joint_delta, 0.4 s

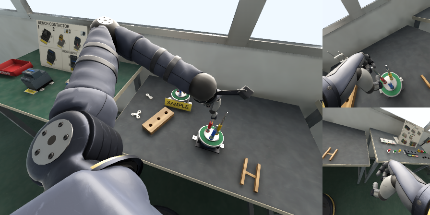R joints 26 132 -48 131 135 -19 -6, 360 -400 241, 0 26 -97, 100 0 0, 11, tips 17 28 106, 18 66 108, 6 43 74, -10 40 66, -21 39 59. L joints 110 56 -117 132 49 -71 116, 496 191 198, 14 -25 -96, -90 -42 -2, 13, tips 17 -27 107, 18 -67 107, 6 -44 74, -10 -40 66, -21 -39 60. Torso joints 675. Base. Head 50 47. Camera 102 60 606, 44 52 -73, 76 -65 0

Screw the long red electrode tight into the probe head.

R500500501500500500500499t500500500i500500500m500500500r500500499l500500500 L416515479507365528649501t501500500i500500500m500500500l500500500 B500500500
